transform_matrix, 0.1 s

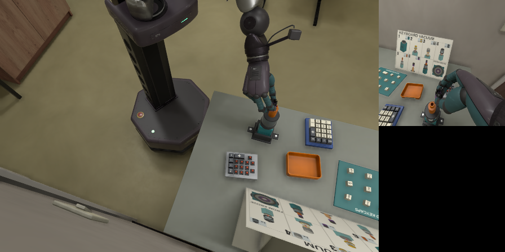R 614 80 246, 43 25 -87, 50 -86 0, 17, tips 15 30 124, 24 62 126, 6 61 125, -10 43 55, -22 42 51. Base. Camera 803 -312 891, -39 21 -89, 60 80 -7
matrix: 0.751 0.504 0.427 0.614 0.437 -0.864 0.252 0.080 0.495 -0.003 -0.869 0.246; gripper: 0.017; thumb: 0.015 0.030 0.124; index: 0.024 0.062 0.126; middle: 0.006 0.061 0.125; ring: -0.010 0.043 0.055; little: -0.022 0.042 0.051
base: 0.000 0.000 0.000

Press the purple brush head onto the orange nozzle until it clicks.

matrix: 0.751 0.504 0.427 0.614 0.437 -0.863 0.252 0.080 0.496 -0.003 -0.868 0.246; gripper: 0.002; thumb: 0.017 0.045 0.120; index: 0.022 0.051 0.123; middle: 0.006 0.055 0.123; ring: -0.010 0.042 0.056; little: -0.021 0.042 0.050
